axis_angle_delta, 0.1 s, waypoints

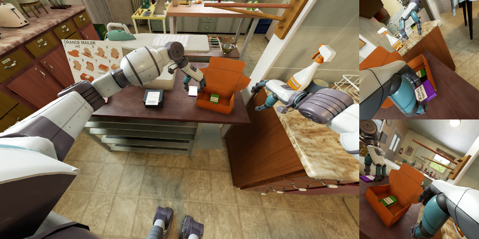R 709 -214 190, 33 21 -92, 87 31 38, 74, tips 22 10 153, 29 106 155, 6 105 155. L 762 122 118, 9 1 -100, -17 99 -1, 48, tips 22 -22 153, 30 -91 154, 5 -90 155. Base. Head 18 55. Camera 178 23 624, 55 18 -82, 31 -95 0

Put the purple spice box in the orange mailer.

right position: 0.0 0.0 0.0; rotation: -0.13 0.38 0.92 0.5; gripper: 7.5; thumb: 0.0 -0.1 0.0; index: 0.0 0.0 0.0; middle: 0.0 0.0 0.0
left position: 1.7 -7.5 -0.1; rotation: 0.04 -0.12 -0.99 5.9; gripper: 3.3; thumb: 0.0 -1.0 -0.1; index: 0.0 0.6 -0.1; middle: 0.1 0.6 -0.2
base: 0.0 0.0 0.0
head: 0.2 -0.1
